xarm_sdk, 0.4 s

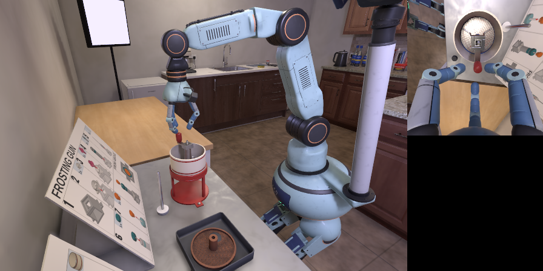R 453 21 234, 0 -1 -100, 100 -8 0, 42, tips 0 -29 147, 25 14 147, -25 14 147. Base. Camera 492 681 498, -16 -89 -42, -98 18 -2
arm.set_servo_cartesian([453.2, 21.2, 233.8, 180.0, 0.3, 85.4])
arm.set_gripper_position(252)
arm.move_thumb(0.0, -29.3, 146.6)
arm.move_index(25.0, 14.3, 146.5)
arm.move_middle(-25.5, 14.3, 146.5)
base.move(0.0, 0.0, 0.0)

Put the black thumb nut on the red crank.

arm.set_servo_cartesian([405.1, -42.8, 246.4, 180.4, 0.5, 118.7])
arm.set_gripper_position(254)
arm.move_thumb(0.0, -29.5, 146.6)
arm.move_middle(-25.1, 14.6, 146.4)
base.move(0.1, -0.1, 0.0)
